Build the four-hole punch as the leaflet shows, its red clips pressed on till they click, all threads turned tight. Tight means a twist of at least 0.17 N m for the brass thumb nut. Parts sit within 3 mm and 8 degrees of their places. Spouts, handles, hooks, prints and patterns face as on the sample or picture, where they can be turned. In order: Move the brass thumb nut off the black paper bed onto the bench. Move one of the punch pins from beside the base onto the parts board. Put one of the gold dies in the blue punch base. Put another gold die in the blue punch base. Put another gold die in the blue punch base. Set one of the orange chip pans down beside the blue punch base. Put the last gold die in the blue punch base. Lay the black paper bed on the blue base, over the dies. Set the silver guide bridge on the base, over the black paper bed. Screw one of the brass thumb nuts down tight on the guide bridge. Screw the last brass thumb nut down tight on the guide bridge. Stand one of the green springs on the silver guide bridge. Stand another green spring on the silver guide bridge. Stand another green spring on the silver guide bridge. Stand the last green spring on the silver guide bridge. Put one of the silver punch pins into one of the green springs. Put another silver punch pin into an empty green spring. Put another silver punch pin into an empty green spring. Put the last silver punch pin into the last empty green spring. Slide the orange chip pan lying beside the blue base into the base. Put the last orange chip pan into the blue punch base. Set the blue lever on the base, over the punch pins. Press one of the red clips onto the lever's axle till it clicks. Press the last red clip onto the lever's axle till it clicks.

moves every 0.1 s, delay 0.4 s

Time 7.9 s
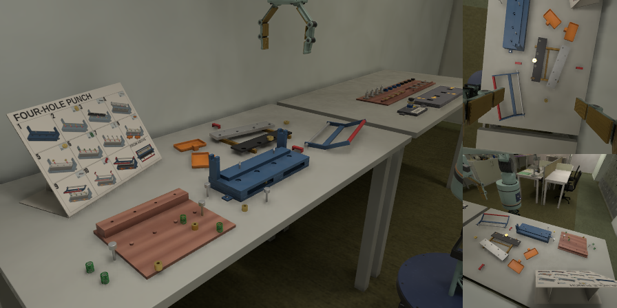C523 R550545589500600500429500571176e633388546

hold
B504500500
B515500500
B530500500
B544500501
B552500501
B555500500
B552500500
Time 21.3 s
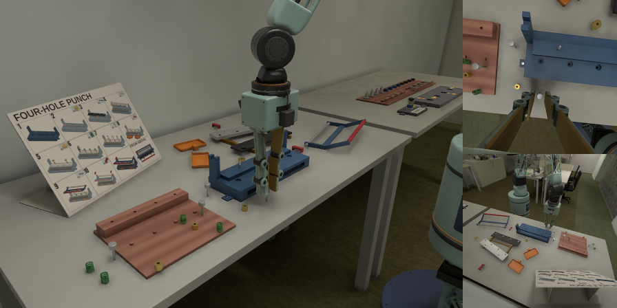C523 R523610457501600500572500570016e587427465

hold
hold
R500495500
R500490500
R500486500
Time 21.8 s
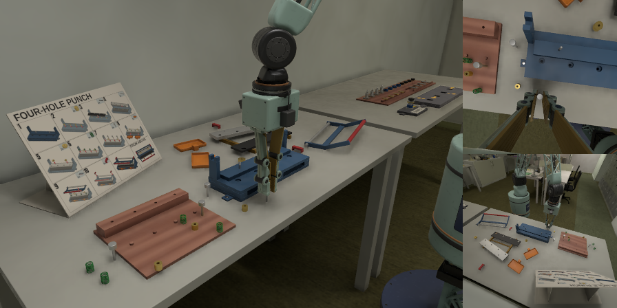C523 R523610457500600500571500571015e587426465

R497484500
R487478500500500499500
R474473499
R458477498
R446484497
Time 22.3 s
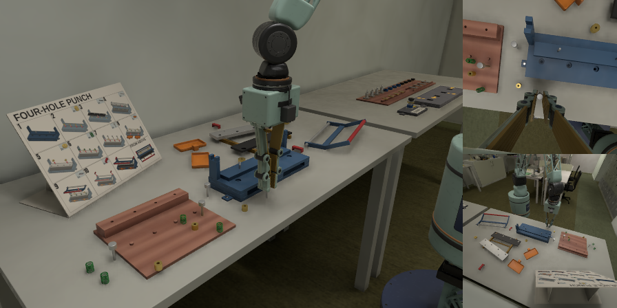C523 R523606457499600500571500571015e590424465

R439492498
R437496498
R437498498
R438499497
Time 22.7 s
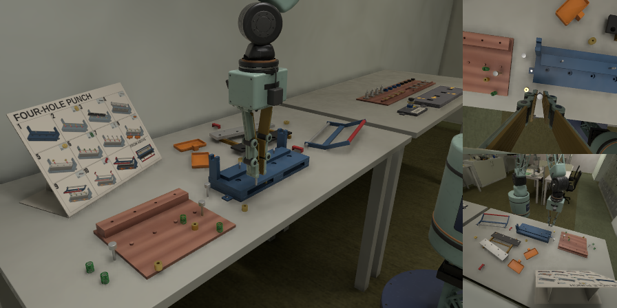C523 R510596457501600500571499571015e588426466

R442500497
R447503498
R462506499
R476509499
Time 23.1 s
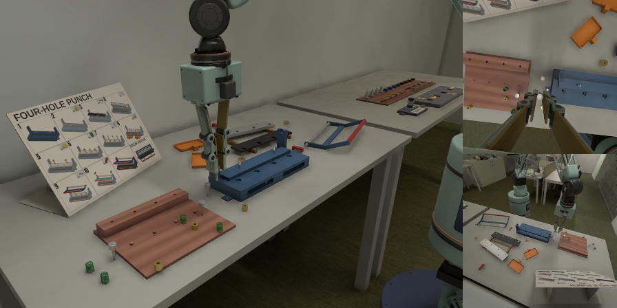C523 R485593456503600500571498571015e573439465

R489510499
R496509500
R500506500
hold
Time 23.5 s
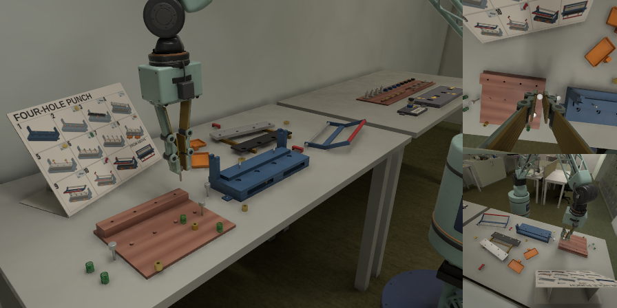C523 R466595455503600500571498571015e564450465

hold
hold
hold
R500501500
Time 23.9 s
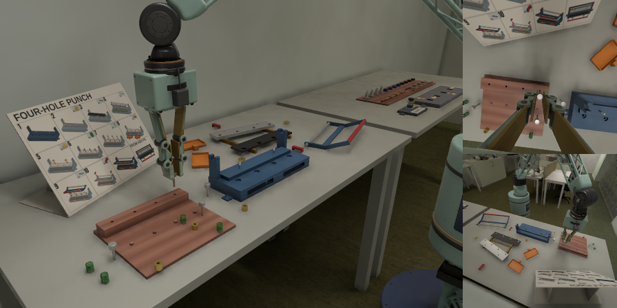C523 R464598455500600500571500571015e563450465

R500504500
R499506500
R499506500
R500505500
R501506500
R500506500
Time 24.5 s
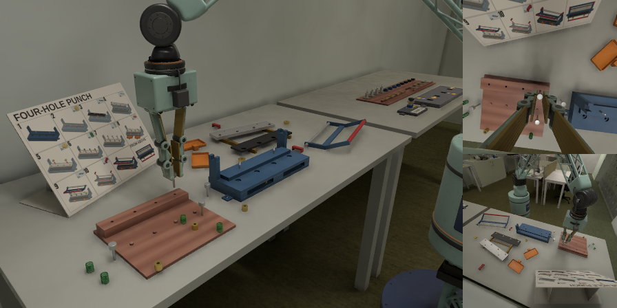C523 R464599455500600500571500571015e562451465

R500506500
R500505500
R500506500
R500506500
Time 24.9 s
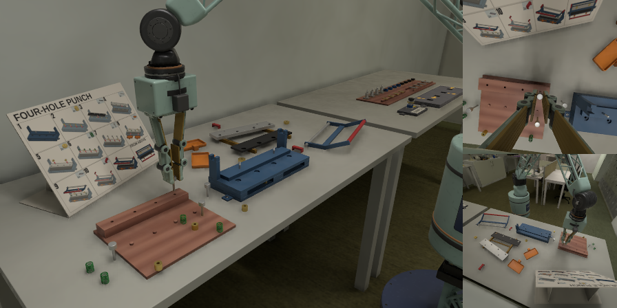C523 R464601455500600500571500571015e562452465

R500506500
R500505500
R500505500
R500506500
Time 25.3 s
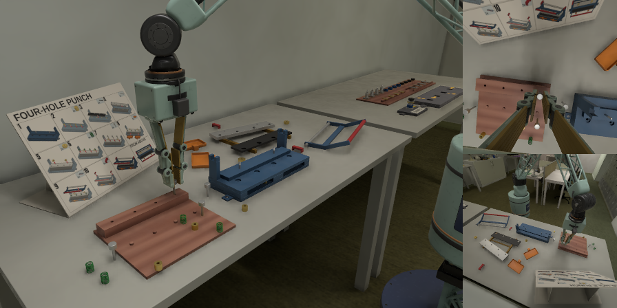C523 R464604455500600500571500571015e561453465

R500506500
R500506500
R500505500
R500504500
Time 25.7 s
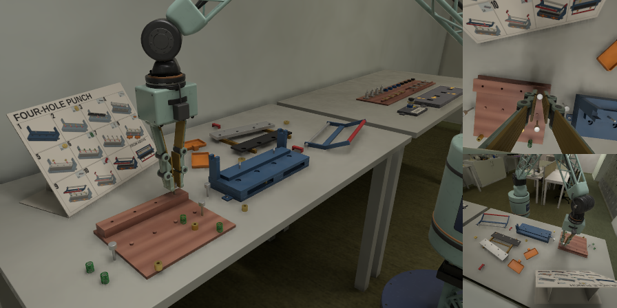C523 R464606455500600500571500571015e560454465

hold
hold
R500502500500501500510
R500501500500502500500
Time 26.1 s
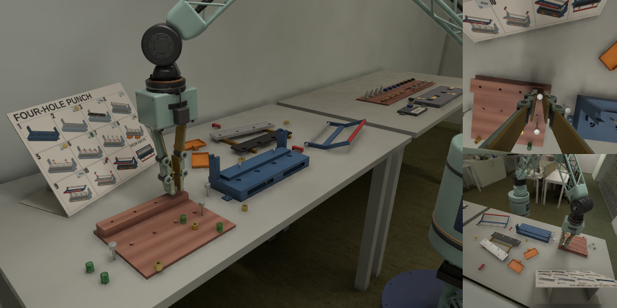C523 R464608455500600500571500571015e559455465

R500501500500502500500
R500498500
R500493500
R500489499
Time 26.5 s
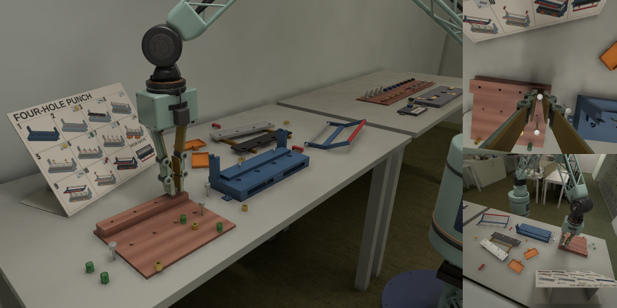C523 R464609455500600500572500570023e559455464

R500486497
R500486493
R501487479
R501490462500499500504
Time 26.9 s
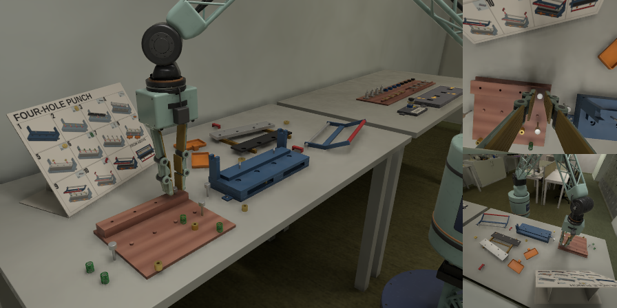C523 R464606455500600500572500569025e560454465

R501495448
R502500441
R502504438
R502505437499499500500
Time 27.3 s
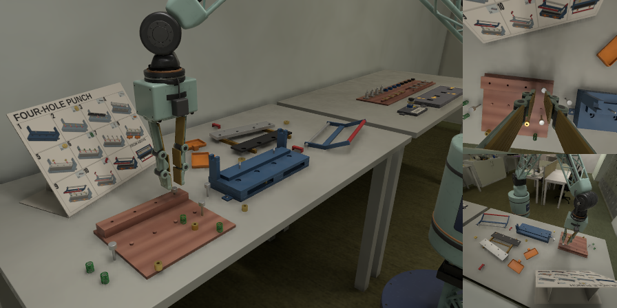C523 R464601446500600500572500569025e562452460

R502505437
R502506438499499500500
R502507442
R501509449
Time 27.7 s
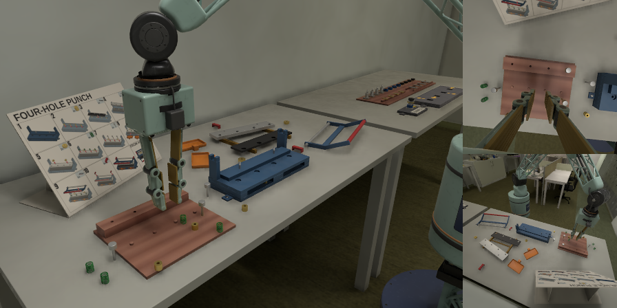C523 R465602417500600501571499570029e562456445

R501510463
R501510477498499501500
R500510491
R500510498
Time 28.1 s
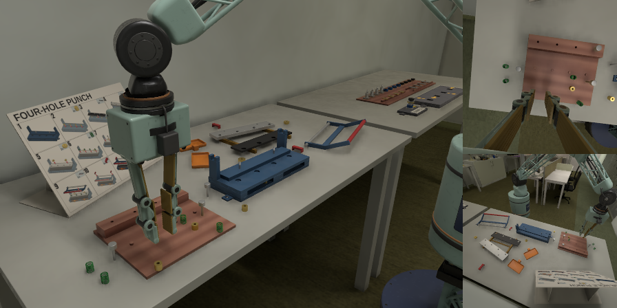C523 R465604396501600501571499570029e562463431

R500506501499500500500
R500501500
hold
hold
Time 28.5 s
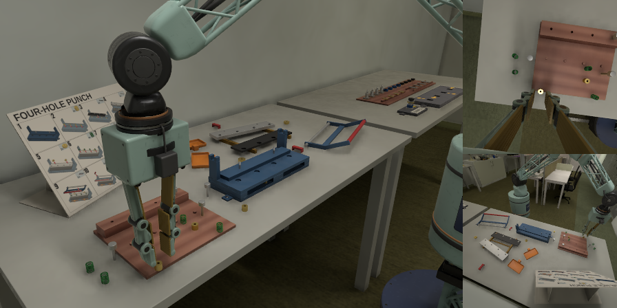C523 R465609390500600500570500571029e561466427

R500505501500501500500
R500509501500503500500
R499512500
R500511500500501500481
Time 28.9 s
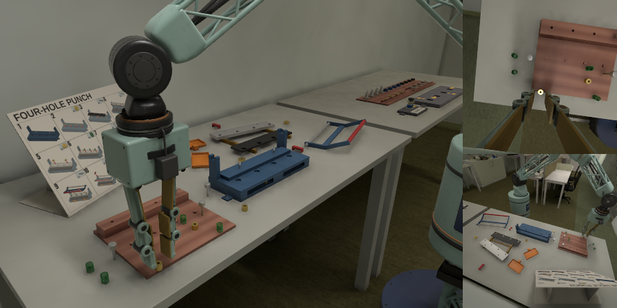C523 R465609390500600500570500571029e561466427

R500507500500499500500
R500503500500497500500
hold
hold
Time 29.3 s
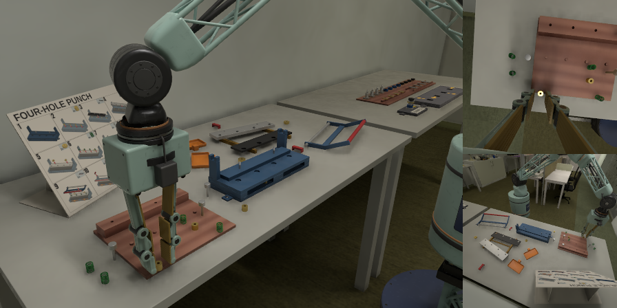C523 R465613390500600500572500569029e559468427

hold
hold
hold
R501495500
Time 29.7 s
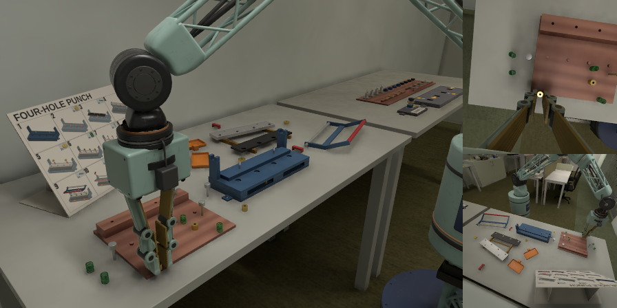C523 R465614390500600500571500571014e559468427

R501490501
R501485503
R503485507
R509482519
R516481533
R522484547
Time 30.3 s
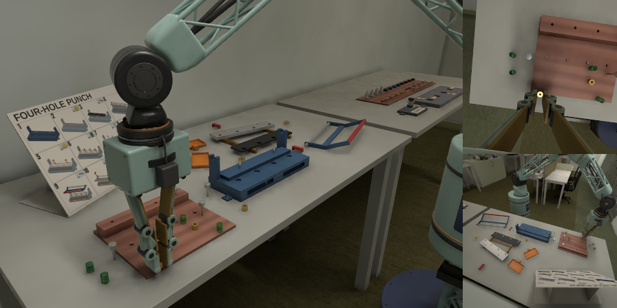C523 R465611390500600500571500571014e561466427

R526488554
R528490557
R528491557
R528492557
